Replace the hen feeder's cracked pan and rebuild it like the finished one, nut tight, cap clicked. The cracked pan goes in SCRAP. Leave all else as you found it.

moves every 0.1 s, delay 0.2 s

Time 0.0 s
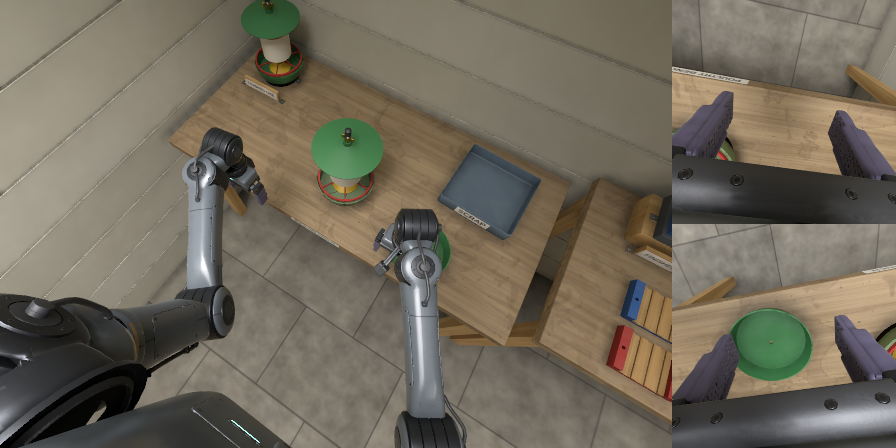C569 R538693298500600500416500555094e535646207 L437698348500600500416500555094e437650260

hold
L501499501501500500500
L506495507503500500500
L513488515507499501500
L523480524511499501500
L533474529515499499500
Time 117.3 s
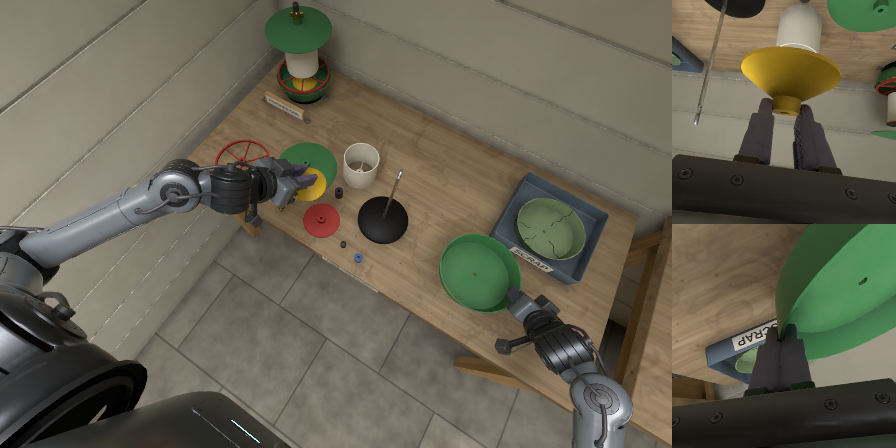C569 R608689276516580558422474557005e578639158 L485655337557564551433500574023e372618275

R487455529500493500500
R487455529500493501500
R487454530500493501500e520482543
R487454530500493501500e529470539
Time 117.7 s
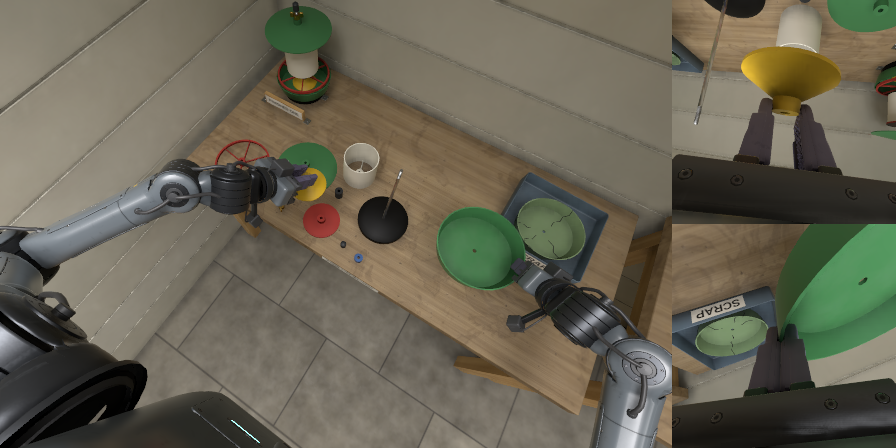C569 R602669288510580559416475548005e582638174 L485655337557564551433500574023e372618275

R488455529500493501500e533462535
R485457529500492501500e529459533
R479462532500492501500e523459534
R472469535501492501500e515462534
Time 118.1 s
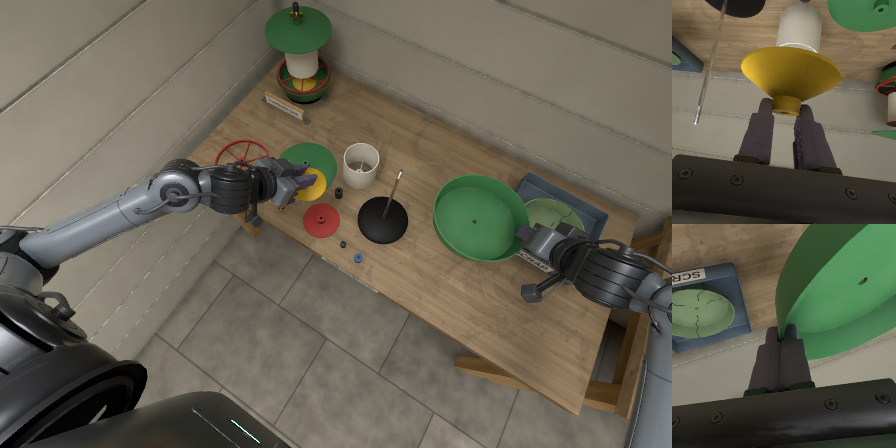C569 R597649301503580560411475539005e594626191 L485655337557564551433500574023e371618275

R465480536501492501500e508467532
R460489535501493501500e502471531
R458495535501493500500e495479532
R457498534501493500500e486490533
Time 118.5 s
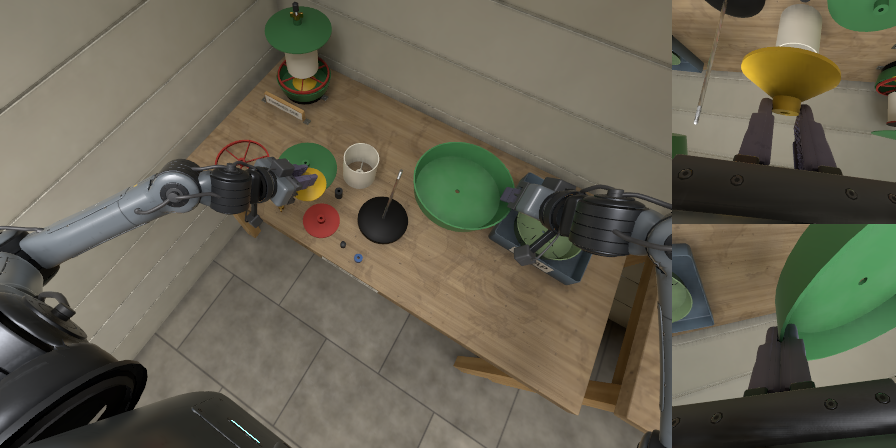C569 R584638316496580560408474528005e601609206 L485655337557564551433500574023e371618275

R458501533501493501500
R461503530501493501500
R474511519
R488517509501498501500
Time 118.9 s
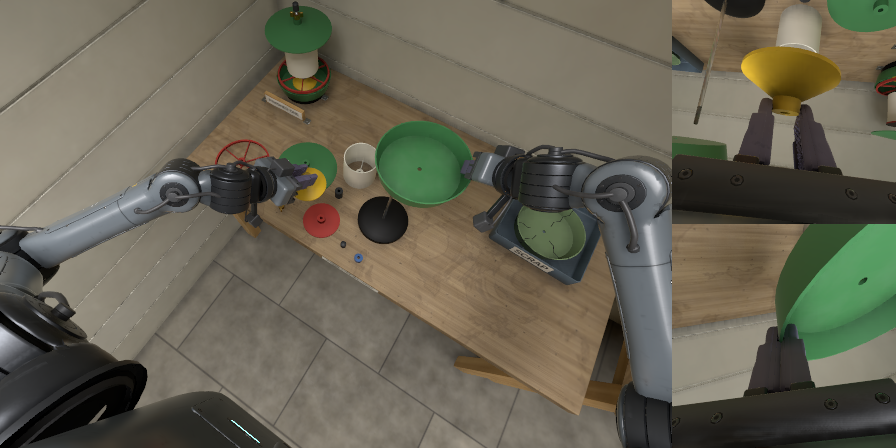C569 R565638331489580560405474518005e595603221 L485655337557564551433500574023e372618275

R497514502
hold
hold
R500501500
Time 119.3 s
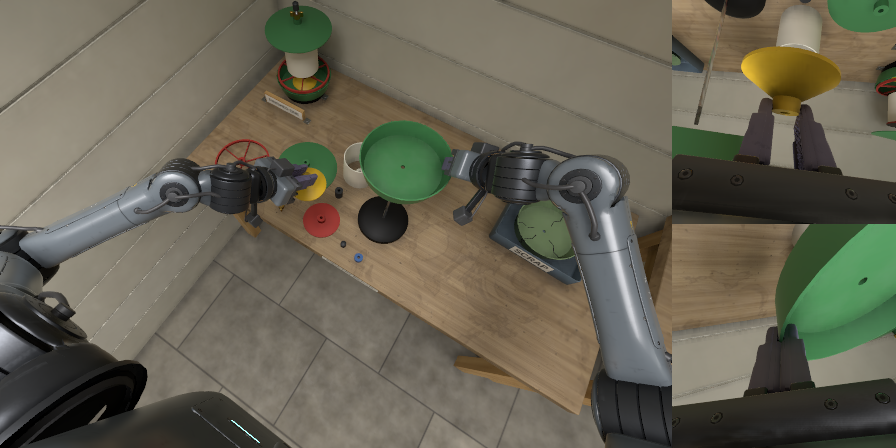C569 R560643335487579560405473515005e591605225 L485655337557564551433500574023e372618276

R499504500
R499508500
R500511500
R500508500
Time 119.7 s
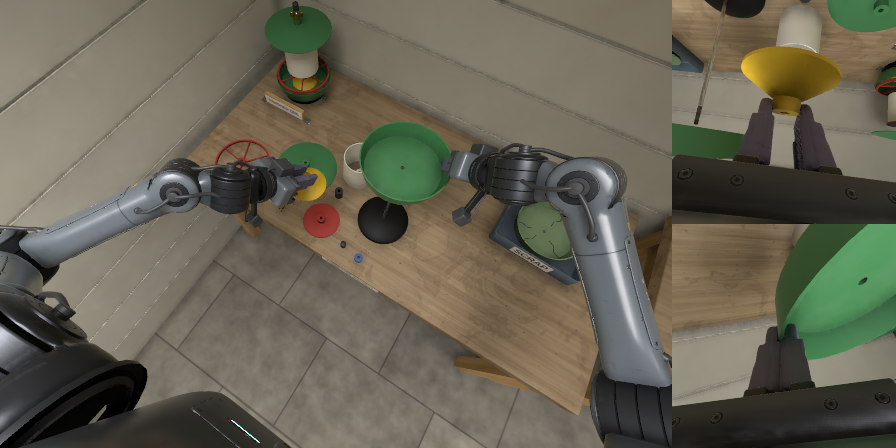C569 R560644335487579560405473515005e591605225 L485655337557564551433500574023e371618276

hold
hold
R500506500
R500513500
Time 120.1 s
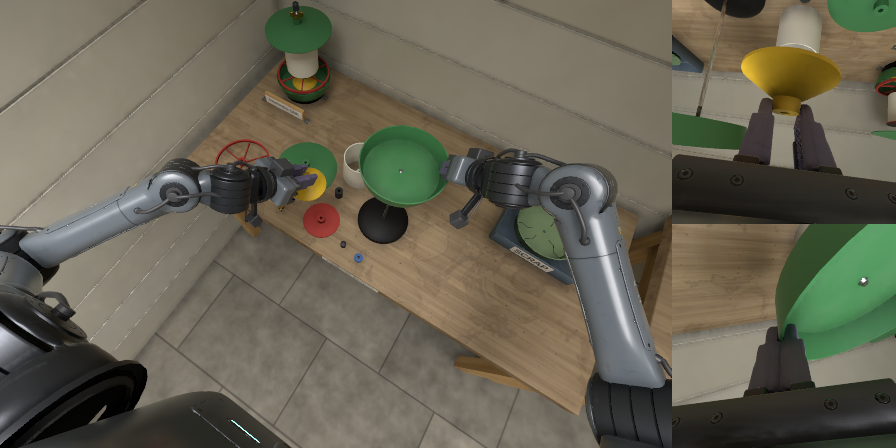C569 R560647335487579560405473515005e590607224 L485655337557564551433500574023e371618275

R500514499
R500510500
R500506501
R500504501
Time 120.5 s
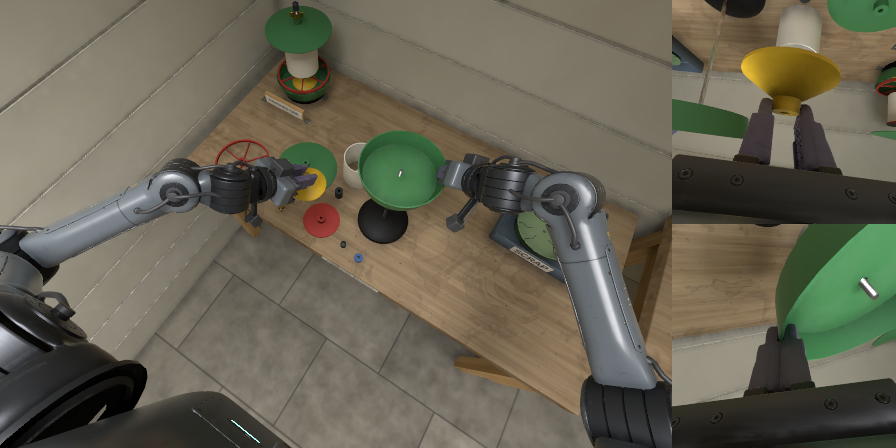C569 R560652335487579560405473515005e590609223 L485655337557564551433500574023e372618276

R499502500
R499500499
R500500499
R501501500
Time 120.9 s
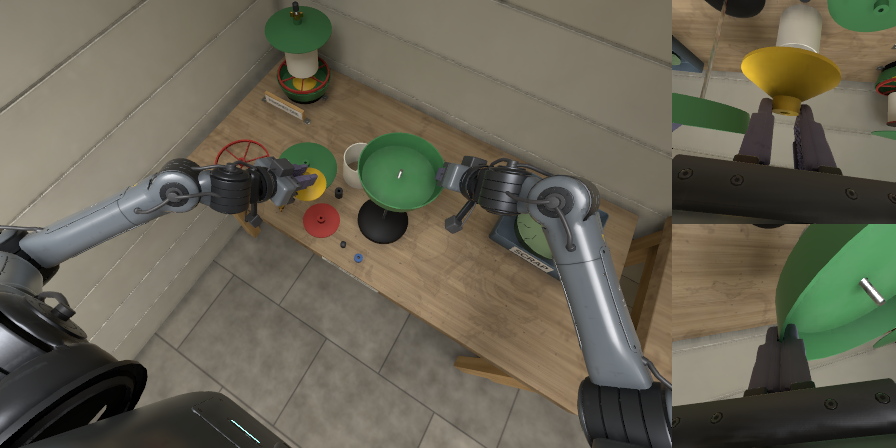C569 R560654335487579560405473515005e589610223 L485655337557564551433500574023e371618276

R501503500
R500504500
hold
hold
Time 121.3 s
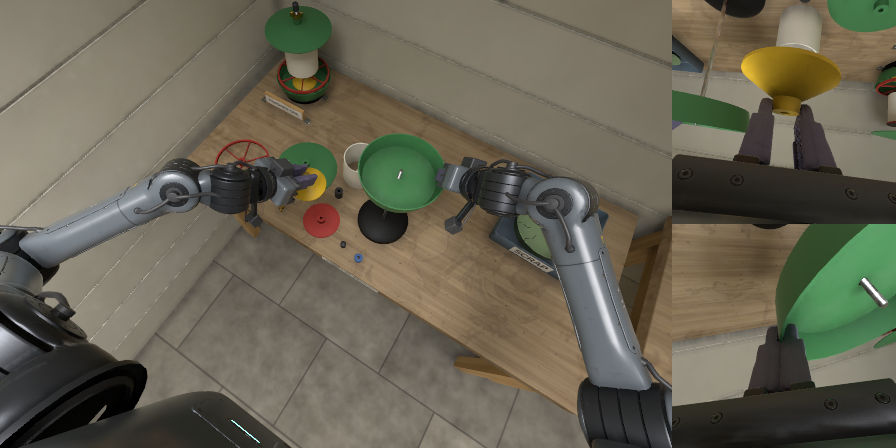C569 R560655335487579560405473515005e589610222 L485655337557564551433500574023e371618275

hold
R500514500
R500530500
R499543500e494513494
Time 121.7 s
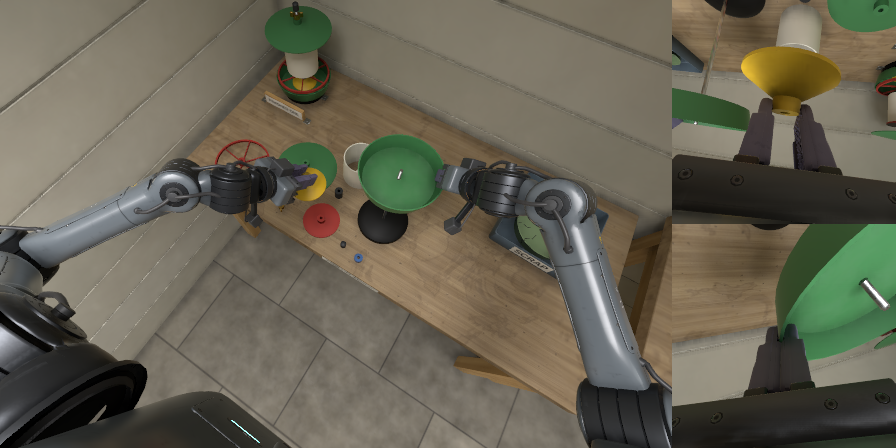C569 R560656335487579560405473515005e589610222 L485655337557564551433500574023e371618275

R499547500e493513495
R500548500e490514496
R500549500e488514498
R500549500e486513500
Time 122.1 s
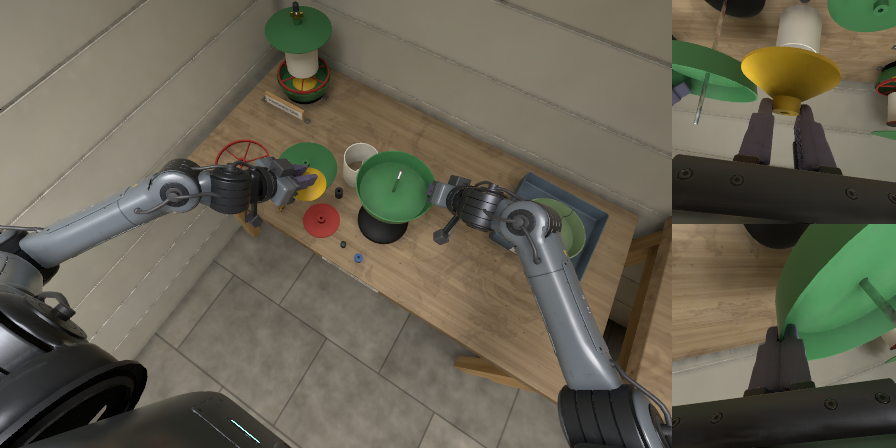C569 R560675335487579560405473515005e587616220 L485655337557564551433500574023e371618275

R500549500e484512503
R500549500e481511506
R500547500e478509509
R500539500e479506510
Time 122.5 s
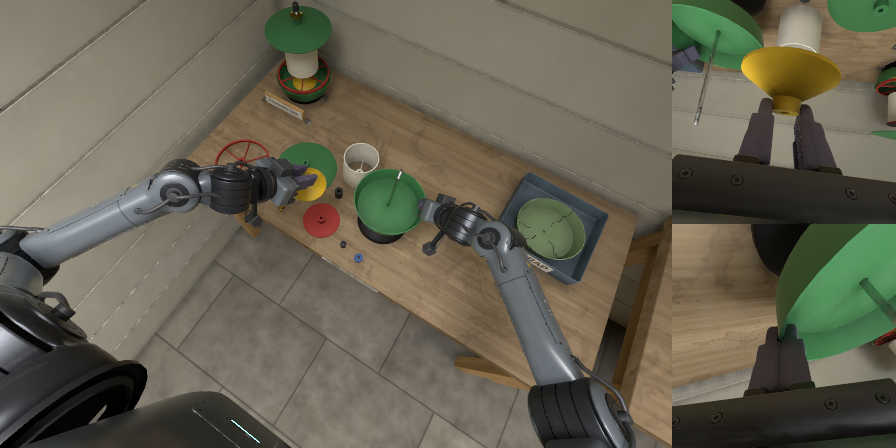C569 R560697335487579560405473515005e580621221 L485655337557564551433500574023e371618275

R500530500
R500521500
R500513500
R500506500
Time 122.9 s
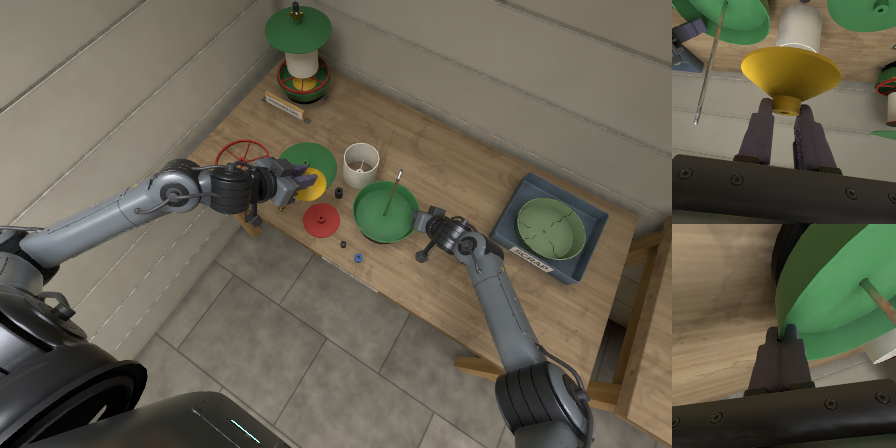C569 R560713335487579560405473515005e571624225 L485655337557564551433500574023e372618275

R500501500
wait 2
R500500500500500500540
R500500500500500500540
R500500500500500500540
R500501500500500500540
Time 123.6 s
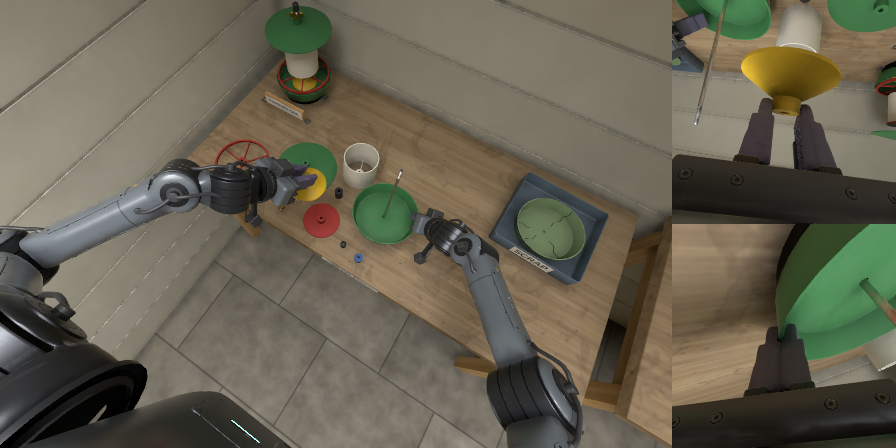C569 R560715335487579560405473515005e568624227 L485655337557564551433500574023e371618275

R500501500500500500540
R500500500500500500540
R500499500500500500540
R500500500500500500540
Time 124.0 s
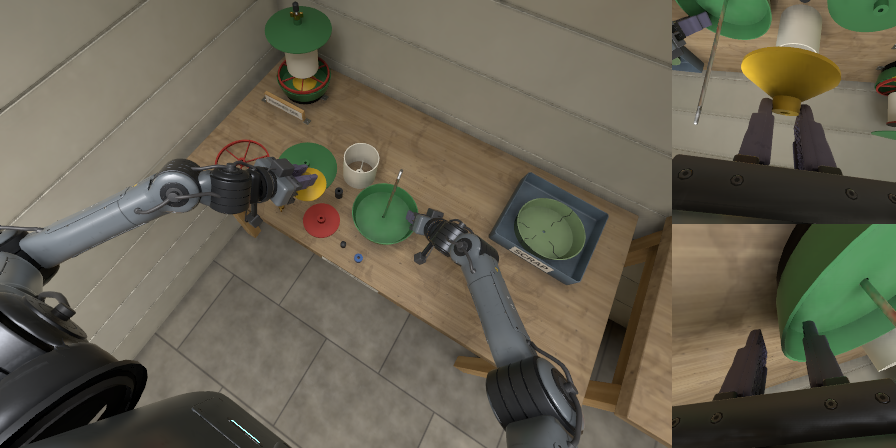C569 R560716335487579560405473515044e568625227 L485655337557564551433500574023e371618275

R500500500500500500540
R500500500500500500530
hold
hold
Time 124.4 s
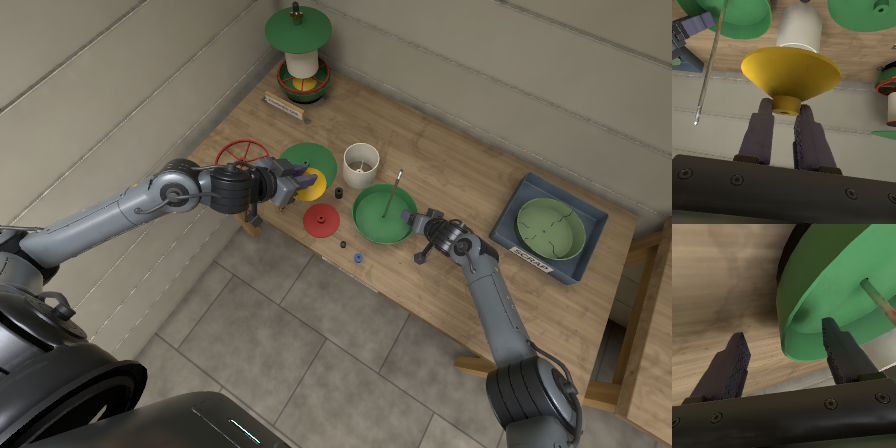C569 R560716335487579560405473514079e568625227 L485655337557564551433500574023e371618275

R501494498 L505496500
R504482494 L514490501
R507470489500499500500 L526485501
R507463485501497499500 L536481501
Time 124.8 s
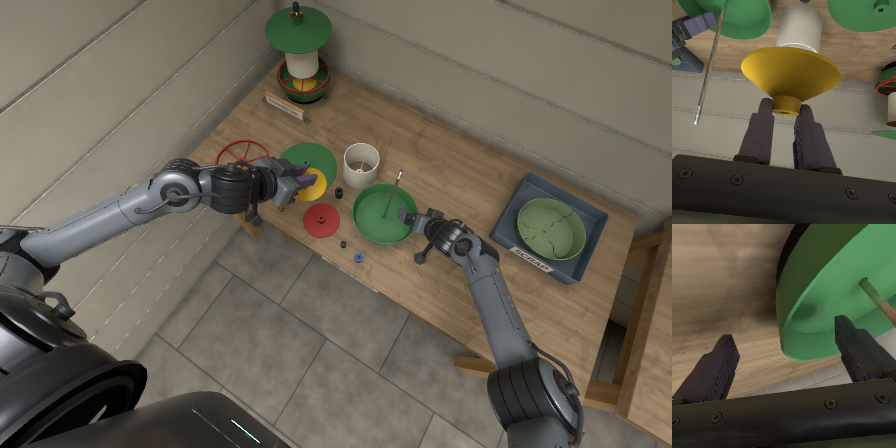C569 R560715335487579560405473515094e569625226 L485654337557564551433500574023e372618276

R503459481502494498500e536493471 L541479501
R499456476503490497500 L543479502
R497453473504487495500 L544481502
R496453472504485495500 L545484501
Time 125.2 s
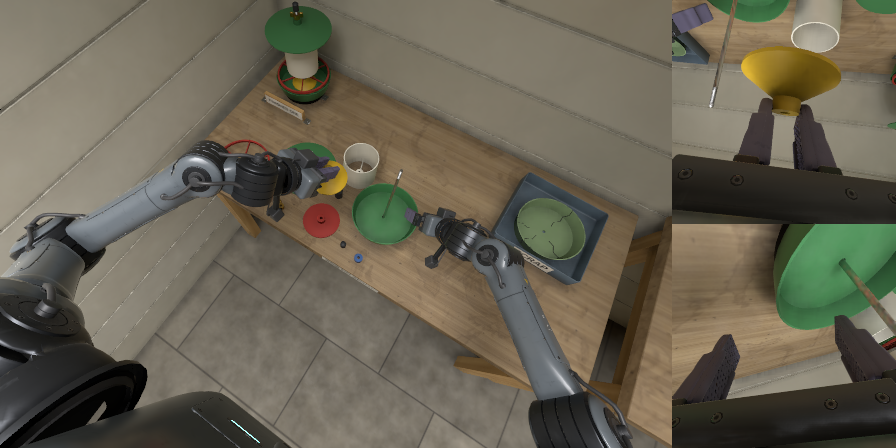C569 R562699328486578561404475510094e583624214 L499647337557564551433500574023e387625285

R495453473504485495500 L546486501
R496452473505486495500 L547486502
R496452473505486495500e524479477 L545489502
R496453473505486495500e522477479 L542492501
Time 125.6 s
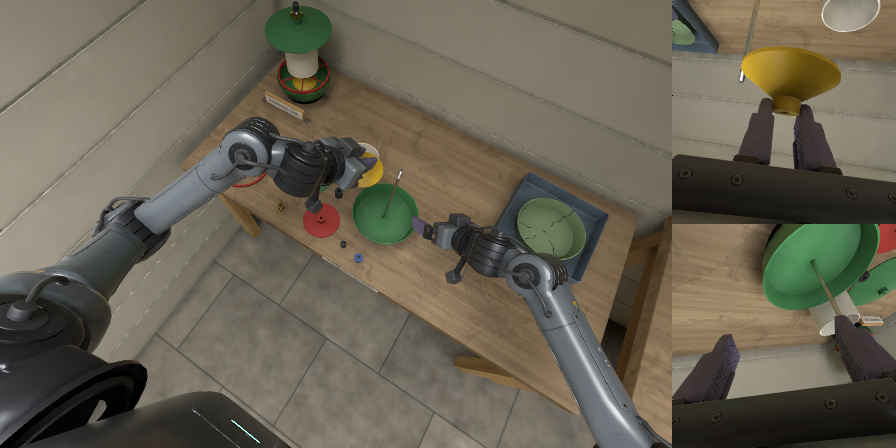C569 R561678316480576562402483489094e597618201 L519639338557564551433500574023e411631295

R495454474506486495500e519478479 L533500501
R495455474506486495500 L518510500
R495461477505488496500 L505513500
R496470483503491497500 L500508500
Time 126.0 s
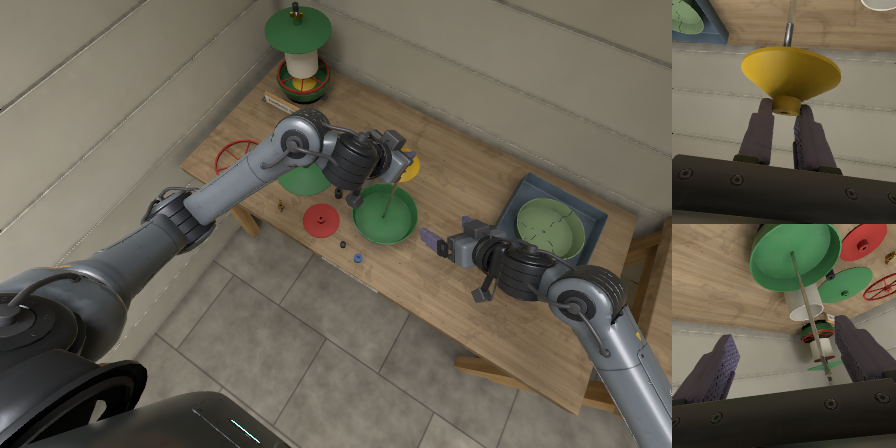C569 R559658304473573563405493468094e606609191 L537636339557564551433500574023e429631298

R498481490502494498500
hold
hold
R499500500
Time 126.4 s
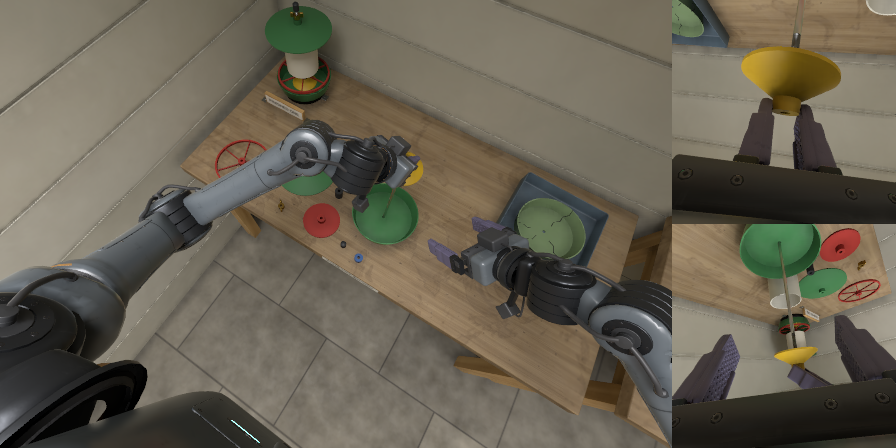C569 R558645296469571563411500455094e611603185 L539640338557564551433500574023e427630299

hold
L499500500
L499502500
L499506501
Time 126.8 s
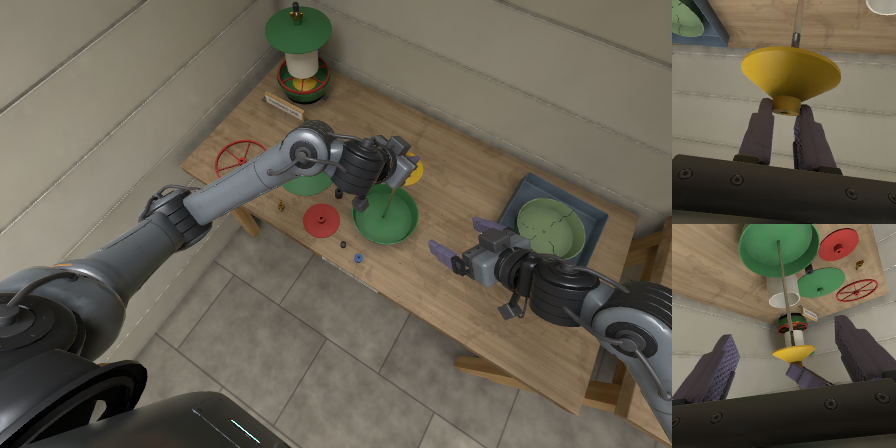C569 R558644296468571563411500455094e611602185 L539640338557564551433500574023e427630299

L500511500
L500511500
L499506500
hold
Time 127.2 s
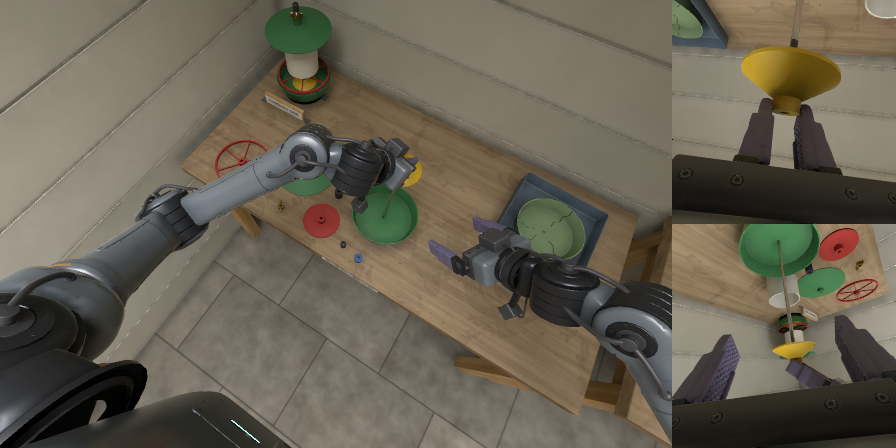C569 R558644296468571563411500455094e611602185 L539643339557564551433500574023e425630299

hold
L500506500
L500513500
L500514500
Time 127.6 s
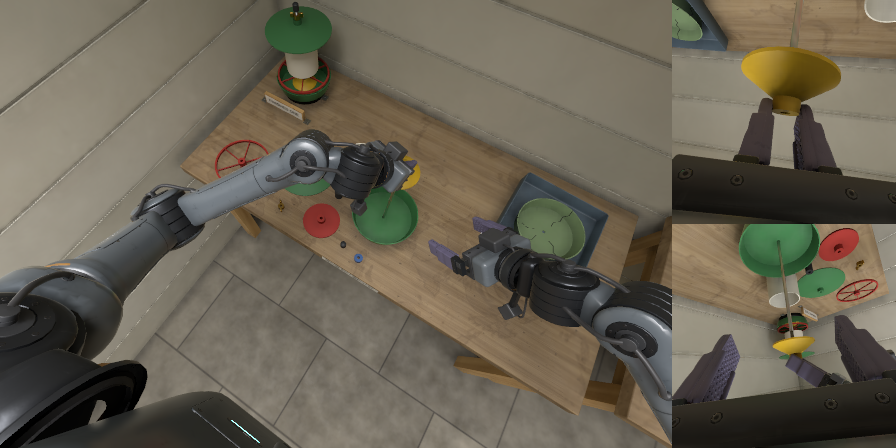C569 R558644296468571563411500455094e611602185 L538644339557564551433500574023e424630299

L500511500
L500507500
L500504500
hold
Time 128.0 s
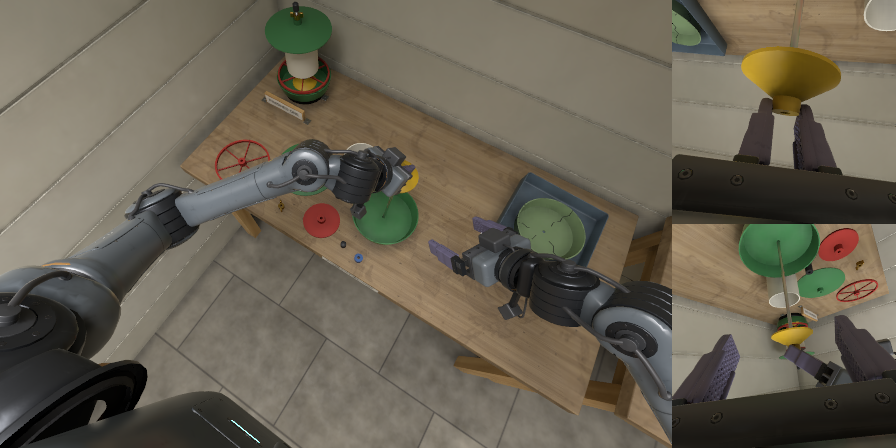C569 R558644296468571563411500455094e611602185 L539649339557564551433500574023e421629299

L499501500
L500500499
L500501499
L500503499
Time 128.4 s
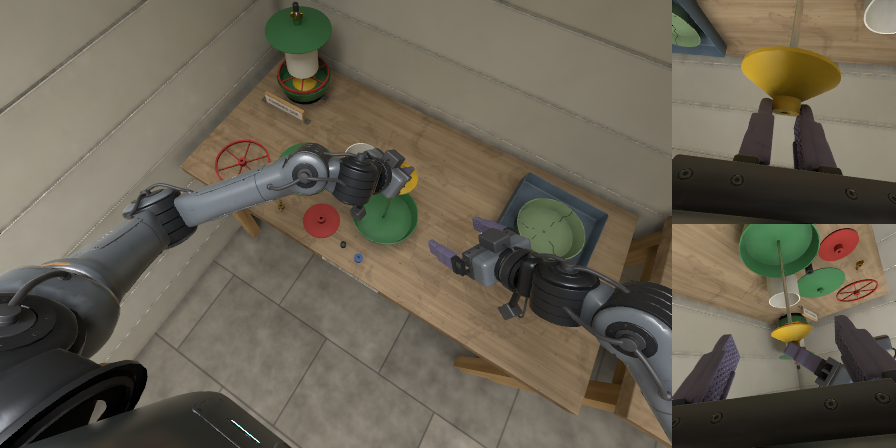C569 R558644296468571563411500455094e611602185 L538651339557564551433500574023e421629299

L500504500
L500503501
hold
L500500500
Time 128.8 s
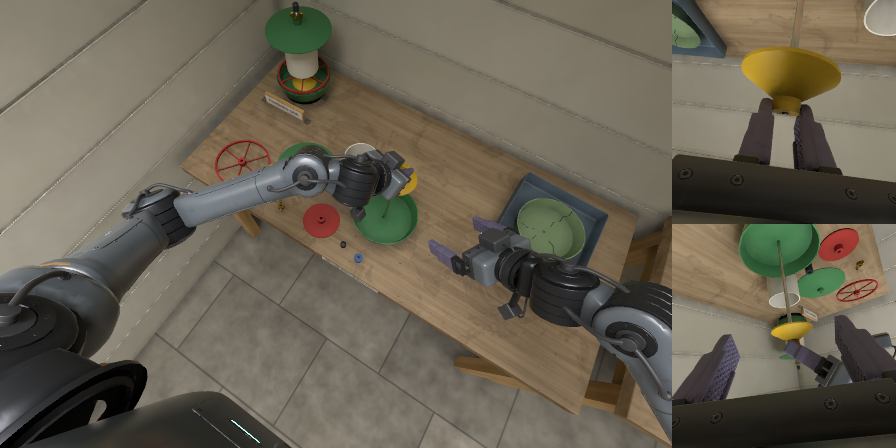C569 R558644296468571563411500455094e611602185 L538652338557564551433500574023e420629299

hold
L500502500
L500515500
L500529500
L500540499e493498501
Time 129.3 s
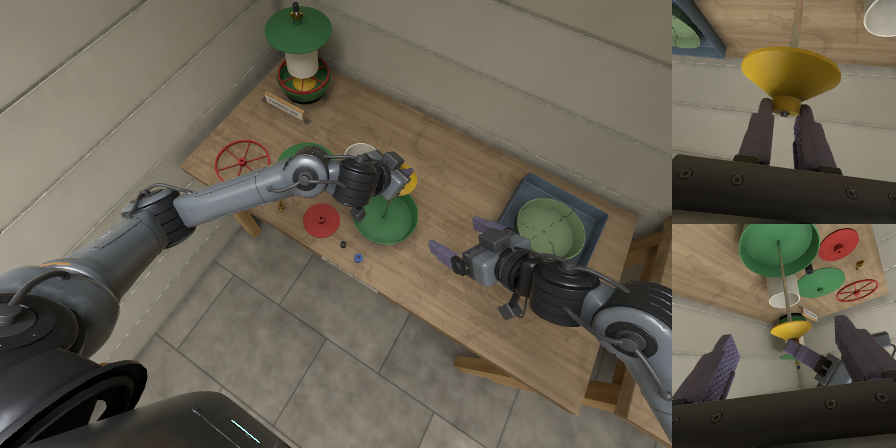C569 R558644296468571563411500455094e611602185 L539652339557564551433500574023e420629299

L500546499
L499548501
L500549499
L500549499
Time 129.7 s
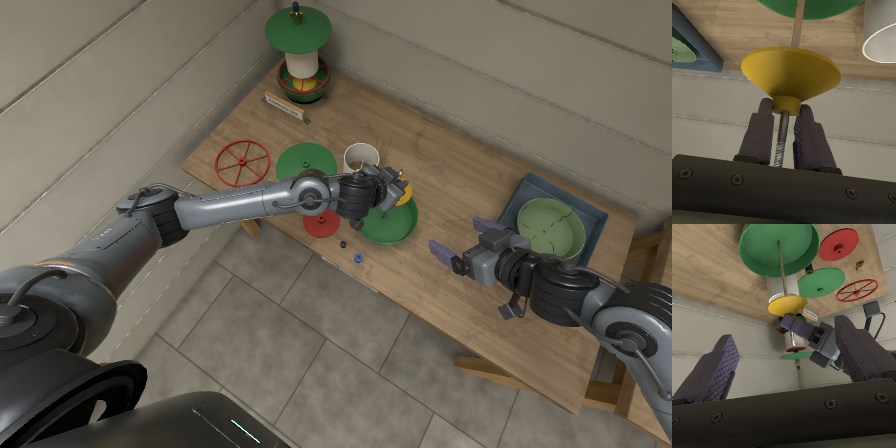C569 R558644296468571563411500455094e611602185 L539669339557564551433500574023e418629299

L500548500e509508493
L500548500e512508493
L499546500e513509491
L499539499e513508491
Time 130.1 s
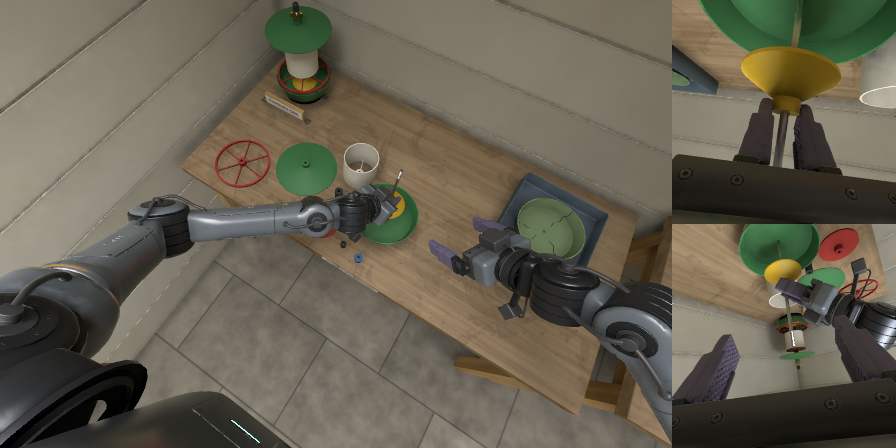C569 R558644296468571563411500455094e611602185 L539690338557564551433500574023e421632296

L500530499
L500520500
L500513500
L499506500
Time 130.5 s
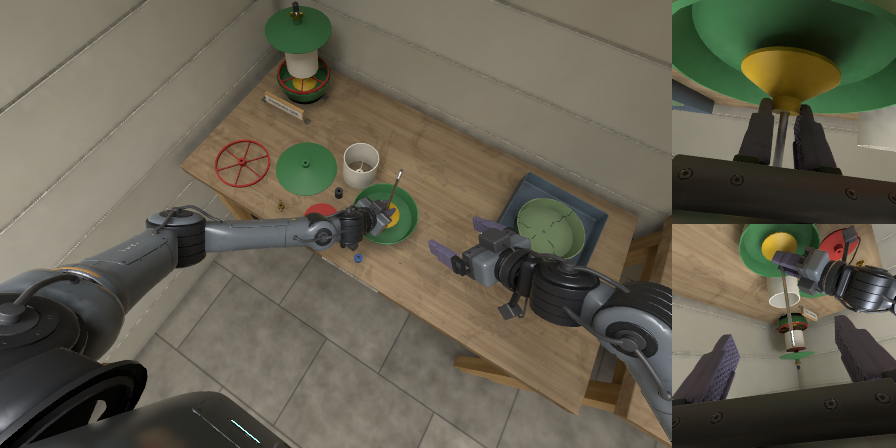C569 R558644296468571563411500455094e611602185 L539708338557564551433500574023e426636292

hold
L500500500
hold
L500500500500500500523
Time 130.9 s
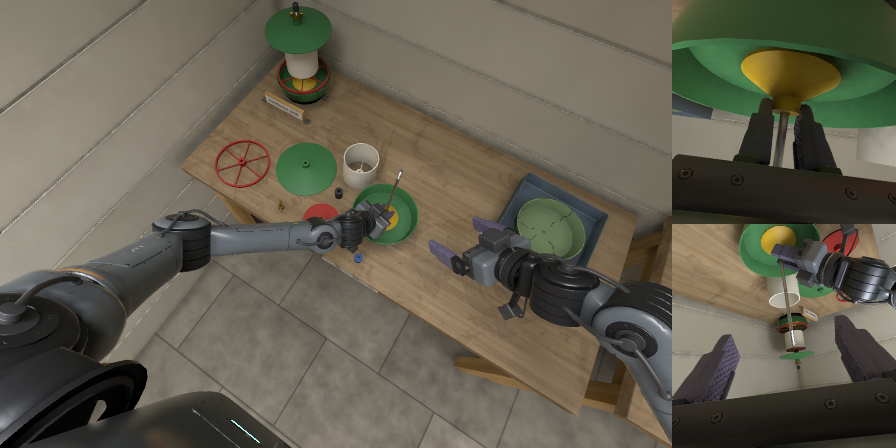C569 R558644296468571563411500455094e611602185 L539711338557564551433500574023e428637291

hold
hold
hold
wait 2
L499499499
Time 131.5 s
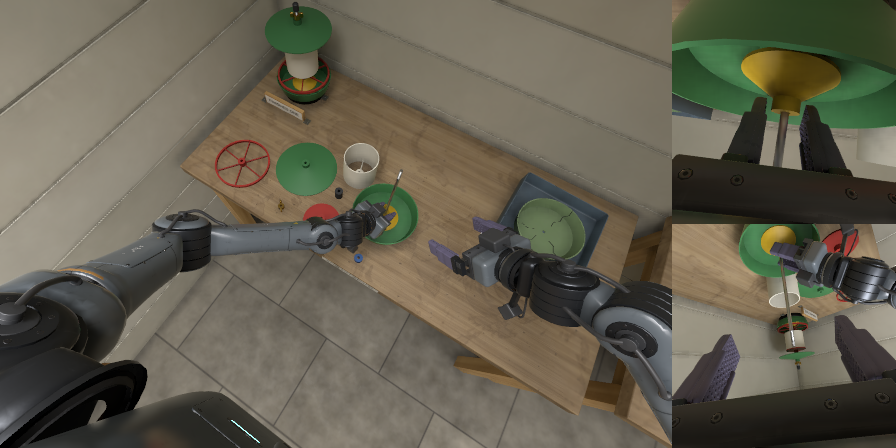C569 R558644296468571563411500455094e611602185 L539711338557564551433500574046e428637291

L492492493
L483485488
L471483491499497500500
L462486499499494501500
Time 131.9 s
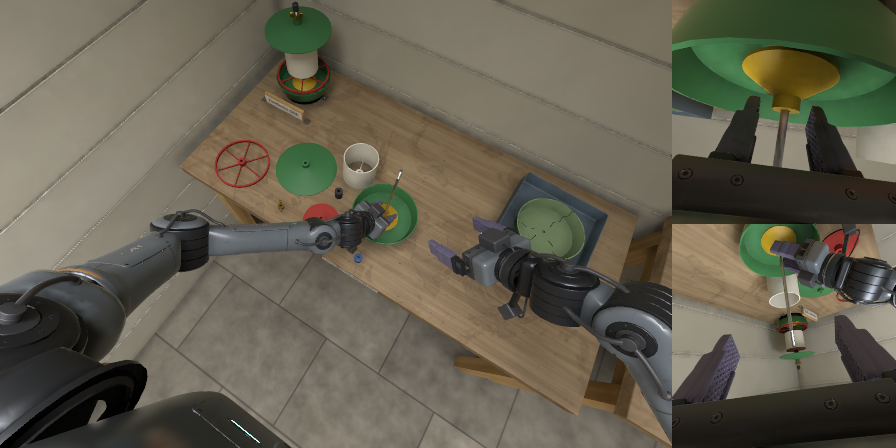C569 R558644296468571563411500455094e611602185 L537710337557564551433500574046e426636291

L456493510499492501500e466490502
L452499520498489501500e469489502
L449503524498488501500e472490500
L449505524499488501500e474490499
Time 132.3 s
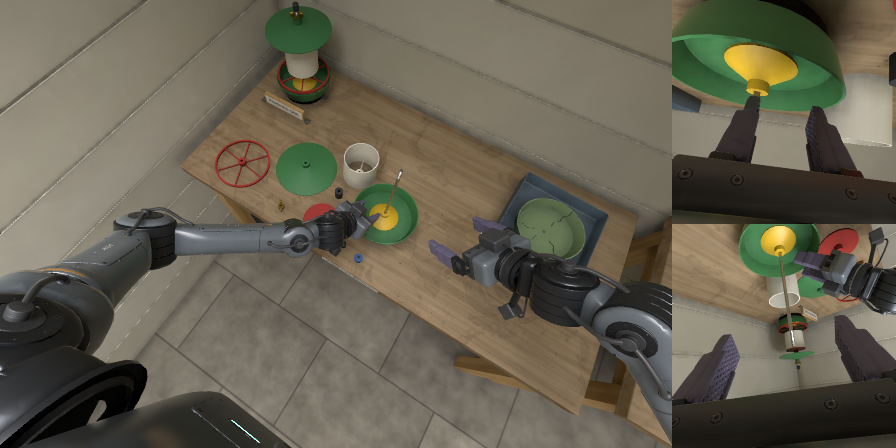C569 R558644296468571563411500455094e611602185 L522704337552565555428500569046e411633291

L449506524499488501500
L450506523499488501500
L450506523500488501500
L450506523500488500500
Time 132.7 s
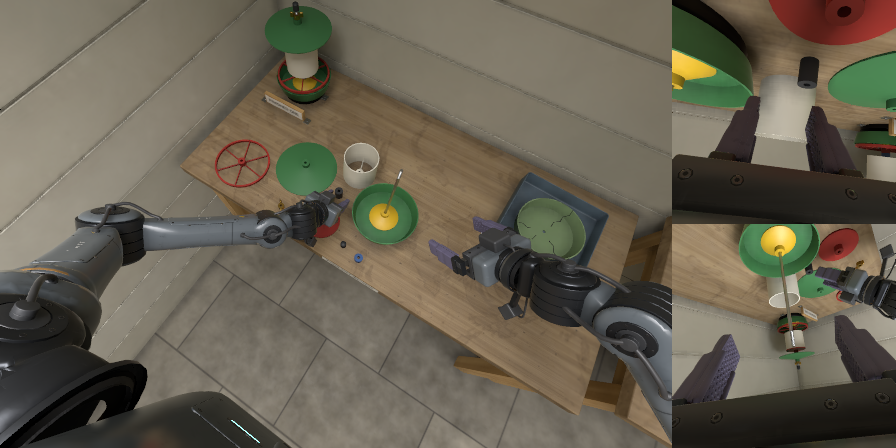C569 R558644296468571563411500455094e611602185 L499706347540568562416501554046e399629291

L449506524500488500500e483489499
L449506524500488501500e485489500
L449506523500488501500e487491499
L450507523500488500500e488492498
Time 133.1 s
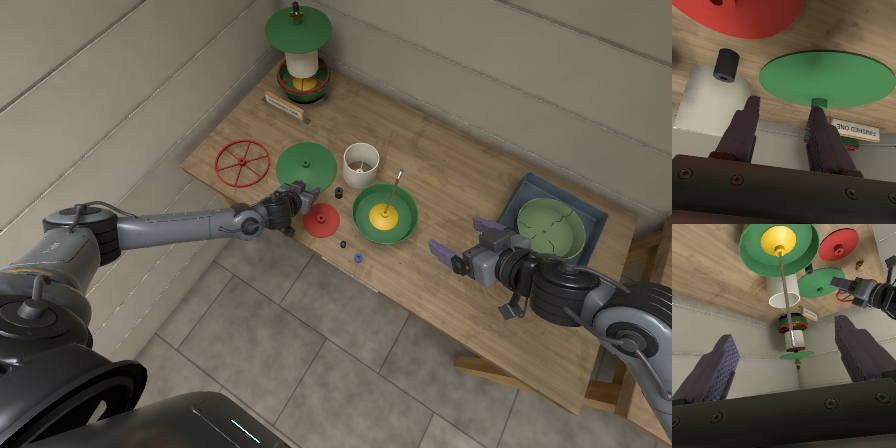C569 R558644296468571563411500455094e611602185 L477708358528568568408500538046e391625290

L449506523501488500500e490493498
L450505523502488500500e491495498
L449506523502488500500e493496498
L449506522501488500500e495497498
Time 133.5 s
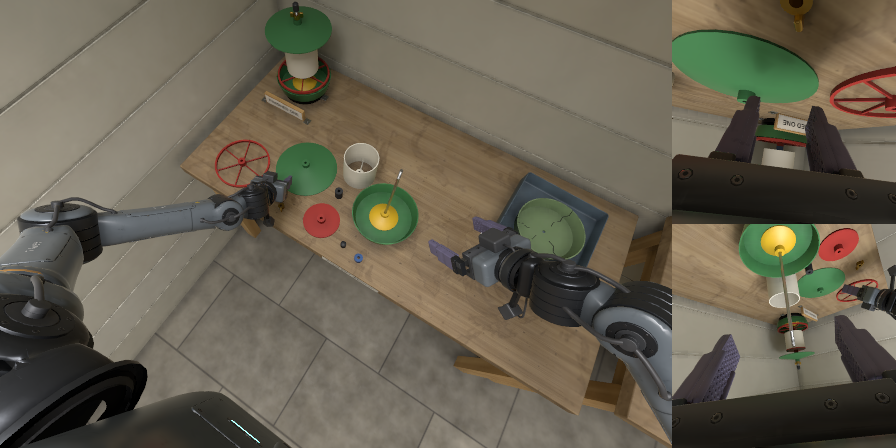C569 R558644296468571563411500455094e611602185 L455711368515568572402500521046e385621289

L451505522502488500500e497498499
L454505520502489500500
L464504516502491500500
L474502511501494500500
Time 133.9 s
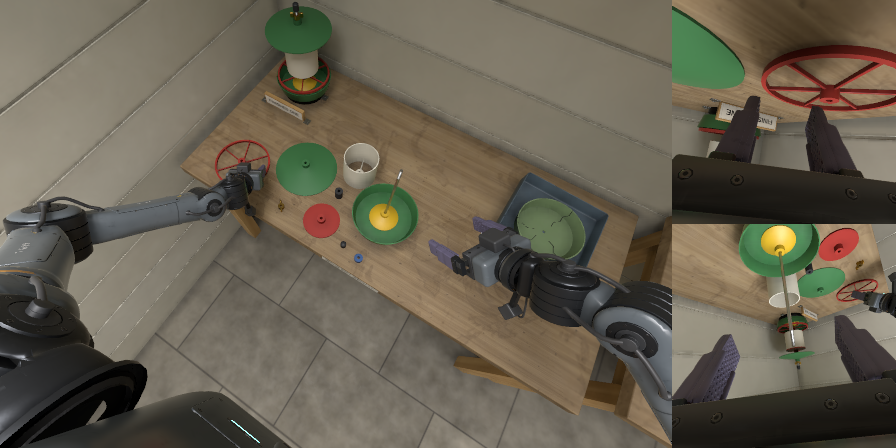C569 R558644296468571563411500455094e611602185 L433714379502566575400500503046e383620288

L487501506501497500500
hold
hold
hold
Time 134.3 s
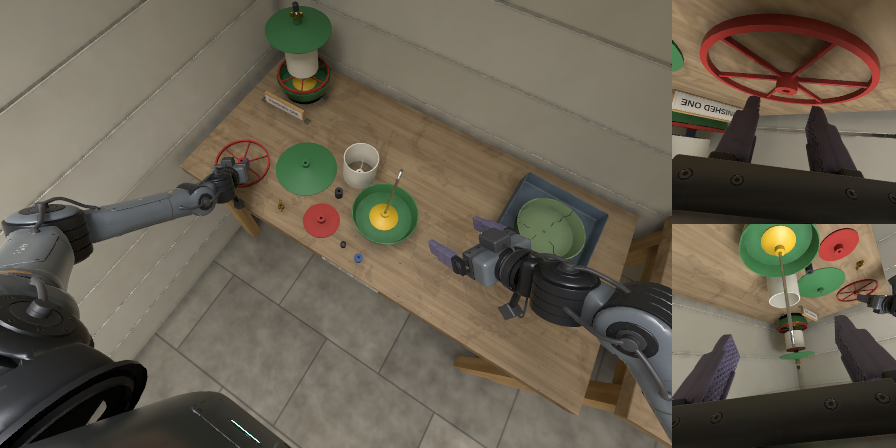C569 R558644296468571563411500455094e611602185 L421715384495564576400500493046e383620288

hold
Le501506494
Le502513486
Le503516483
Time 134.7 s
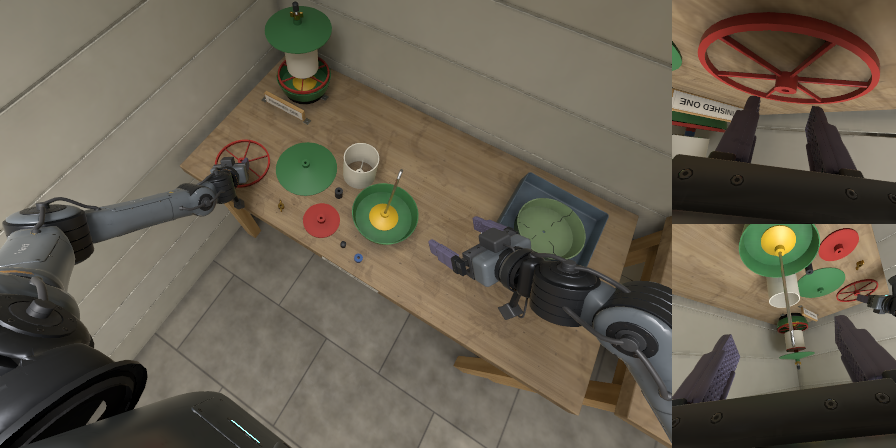C569 R558644296468571563411500455094e611602185 L421715384495564577400500493046e383620288

Le504517482
Le506518481
Le508518481
Le510518481
